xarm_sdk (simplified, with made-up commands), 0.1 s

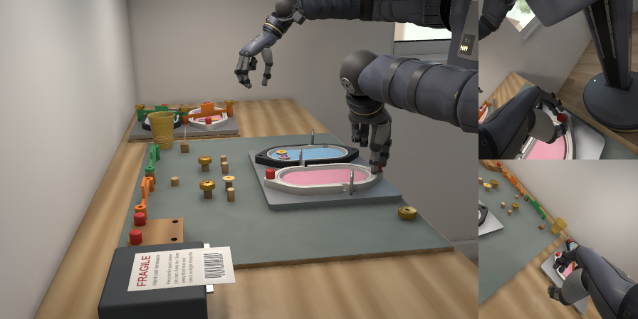R 519 -371 146, 0 0 -100, 97 26 0, 34, tips 15 22 124, 24 71 126, 6 71 125, -10 40 66, -22 39 60. L 344 77 55, -3 -2 -100, 50 86 -4, 22, tips 15 -28 124, 24 -66 125, 6 -65 125, -10 -41 62, -22 -39 56. Base. Camera 682 869 360, -8 -94 -33, -99 10 -3
right.set_servo_cartesian([518.9, -370.7, 145.7, 179.9, 0.0, 104.9])
right.set_gripper_position(298)
right.move_thumb(14.8, 22.2, 124.4)
right.move_index(24.1, 70.8, 125.5)
right.move_middle(6.4, 71.1, 125.0)
right.move_ring(-9.8, 40.3, 65.6)
right.move_little(-21.5, 38.9, 59.6)
left.set_servo_cartesian([344.4, 76.5, 55.0, -177.8, -1.0, 149.7])
left.set_gripper_position(198)
left.move_thumb(14.7, -28.2, 124.3)
left.move_index(24.1, -65.7, 125.1)
left.move_middle(6.1, -65.4, 125.4)
left.move_ring(-9.9, -41.0, 62.1)
left.move_little(-21.6, -39.3, 55.9)
base.move(0.0, 0.0, 0.0)

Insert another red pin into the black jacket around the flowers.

right.move_thumb(15.0, 22.2, 124.0)
right.move_index(24.1, 70.9, 125.5)
right.move_middle(6.5, 71.0, 125.0)
right.move_ring(-9.8, 40.4, 65.2)
right.move_little(-21.2, 39.0, 59.1)
left.set_servo_cartesian([344.5, 76.4, 67.9, -177.8, -1.0, 149.7])
left.set_gripper_position(202)
left.move_thumb(14.8, -28.2, 124.3)
left.move_index(23.9, -66.2, 125.1)
left.move_middle(6.0, -65.5, 125.4)
left.move_ring(-10.0, -41.7, 63.9)
left.move_little(-21.6, -39.3, 58.9)
